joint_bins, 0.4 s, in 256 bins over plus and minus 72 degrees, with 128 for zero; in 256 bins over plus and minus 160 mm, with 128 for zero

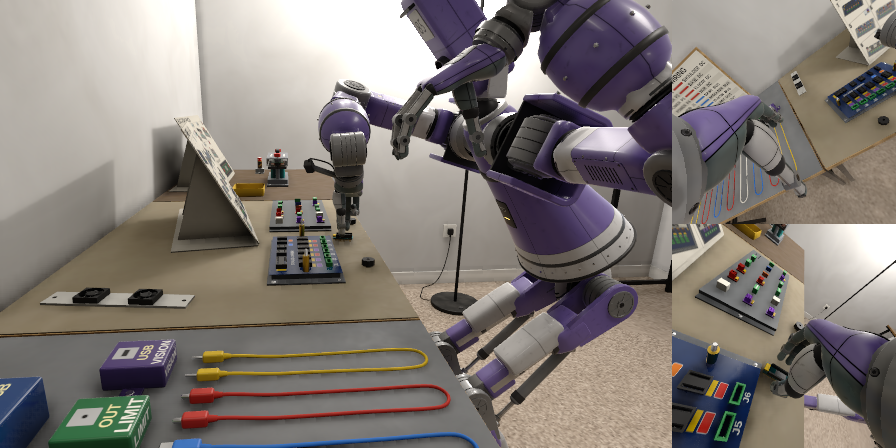R joints 142 6 -111 99 -70 106 8, 429 -33 34, 0 0 -100, -19 -98 0, 35, tips 15 21 125, 24 71 126, 6 72 125, -10 40 66. L joints 147 97 -60 127 100 -100 32, 348 367 259, 0 0 -100, -100 0 0, 96, tips 15 12 123, 21 -106 124, 4 -106 125, -13 -107 122. Torso joints 279. Base. Camera 565 965 317, -11 -96 -26, -99 12 1

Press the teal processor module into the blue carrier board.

126 127 127 128 126 127 130 68 127 132 127 128 124 127 128 123 128 128 127 128 128 128 128 128 128 128 128 255 128 128 128 128 128 128 128 128 128 128 128 128 128 128 128 128
